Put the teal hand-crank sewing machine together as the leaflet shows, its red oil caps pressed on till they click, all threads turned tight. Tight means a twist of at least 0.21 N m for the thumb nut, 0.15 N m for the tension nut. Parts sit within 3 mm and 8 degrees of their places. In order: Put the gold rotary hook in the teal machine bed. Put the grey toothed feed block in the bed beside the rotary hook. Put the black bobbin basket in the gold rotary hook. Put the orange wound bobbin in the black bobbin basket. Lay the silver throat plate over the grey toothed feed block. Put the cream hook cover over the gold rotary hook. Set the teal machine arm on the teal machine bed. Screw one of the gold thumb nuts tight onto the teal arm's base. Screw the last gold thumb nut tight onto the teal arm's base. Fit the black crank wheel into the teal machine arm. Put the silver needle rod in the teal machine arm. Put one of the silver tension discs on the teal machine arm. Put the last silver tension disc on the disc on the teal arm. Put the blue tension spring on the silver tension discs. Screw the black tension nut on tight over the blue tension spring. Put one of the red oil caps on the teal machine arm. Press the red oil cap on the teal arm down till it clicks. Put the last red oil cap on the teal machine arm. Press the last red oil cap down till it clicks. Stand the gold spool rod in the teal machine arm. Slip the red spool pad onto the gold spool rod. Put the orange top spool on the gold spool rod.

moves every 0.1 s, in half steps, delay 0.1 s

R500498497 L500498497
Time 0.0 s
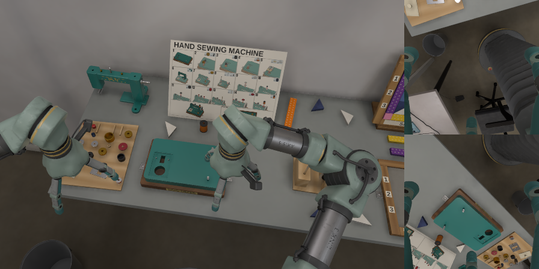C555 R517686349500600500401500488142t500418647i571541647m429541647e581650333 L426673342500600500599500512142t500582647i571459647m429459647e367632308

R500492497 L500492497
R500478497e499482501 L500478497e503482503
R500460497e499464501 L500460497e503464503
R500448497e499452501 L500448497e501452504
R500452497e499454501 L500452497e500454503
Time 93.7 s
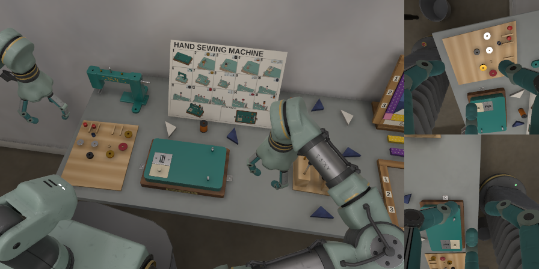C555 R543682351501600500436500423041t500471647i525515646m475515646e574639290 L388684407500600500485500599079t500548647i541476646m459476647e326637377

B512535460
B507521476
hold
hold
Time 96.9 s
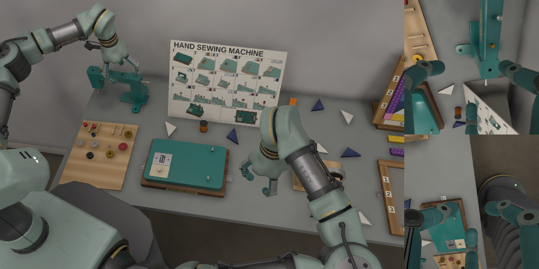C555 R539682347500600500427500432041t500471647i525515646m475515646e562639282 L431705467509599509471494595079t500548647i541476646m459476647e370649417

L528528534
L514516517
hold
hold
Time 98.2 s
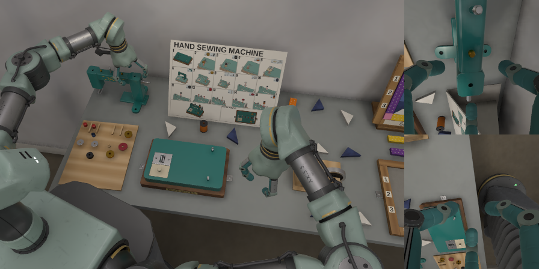C555 R539682347500600500427500432041t500471647i525515646m475515646e562639282 L434718476511599512466492594079t500548647i541476646m459476647e378657418

L497520497t500496500i497502500m504502500
L499514496t500488500i490506500m510506500
L499508496t500488500m510506500
Lt500488500i490506500m510506500
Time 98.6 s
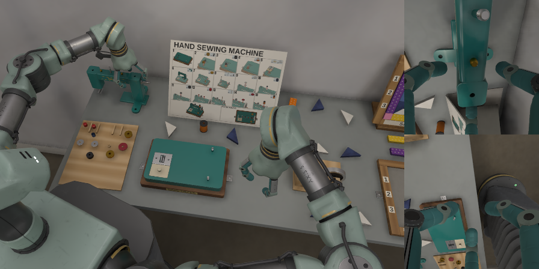C555 R539682347500600500427500432041t500471647i525515646m475515646e562639282 L434721476511599512466492594068t500541647i536479647m463479647e378659418

Lt500488500i490506500m499499500
Lt500488500i490506500
Lt500488500i490506500
Lt500494500i490506500
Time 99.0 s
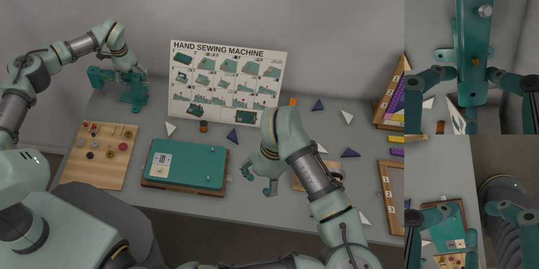C555 R539682347500600500427500432041t500471647i525515646m475515646e562639282 L434722475511599513466492594051t500528647i525485647m463479647e378660418

Lt500490495i487509494m518510495
Lt500479489i474517484m534520487
Lt500469481i465523472m544525476
Li468521475m538522480
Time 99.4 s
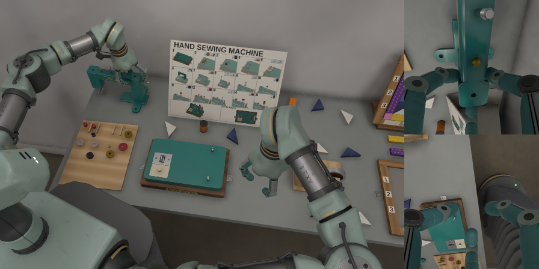C555 R539682347500600500427500432041t500471647i525515646m475515646e562639282 L434721475511599512466492594044t500527647i521487646m467481645e378660418

Li467520475
hold
hold
hold
L497494494
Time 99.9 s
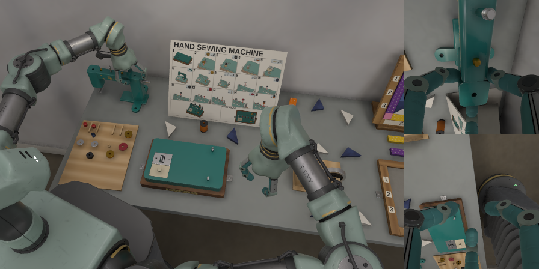C555 R539682347500600500427500432041t500471647i525515646m475515646e562639282 L434721476512599512466493594043t500527647i521487646m467482645e378660418

L500486494
L501472493
L507454487
L520430475
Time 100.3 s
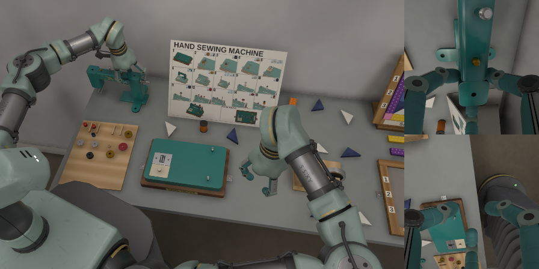C555 R539682347500600500427500432041t500471647i525515646m475515646e562640282 L434721475511599511466493594043t500526646i521487646m467481645e378659418

L533406459
L551396435t500471484m539522479
L567390414501498501500
L579404398
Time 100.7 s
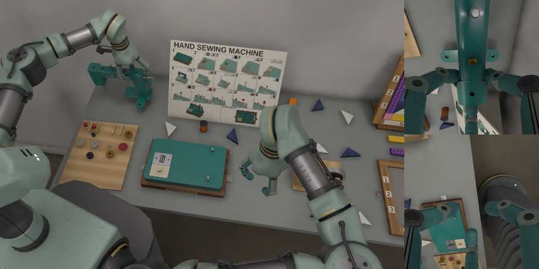C555 R539682347500600500427500432041t500471647i525515646m475515646e562639282 L439709470512599512466493594042t500525646i521487645m467481646e377653418

L588418390
L592438386501498501500
L594450384
L595460380501498501500
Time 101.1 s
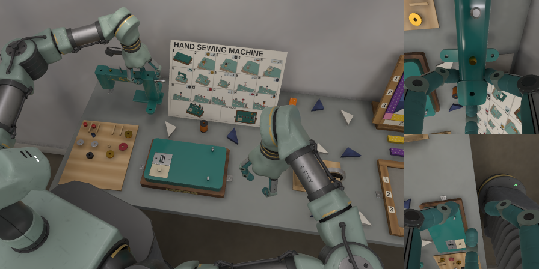C555 R539682347500600500427500432041t500471647i525515646m475515646e562639282 L453698453512599512465493593042t500525646i521487645m467481646e381646417

L595468380
L595474377500498503500
L597480379
L597484379
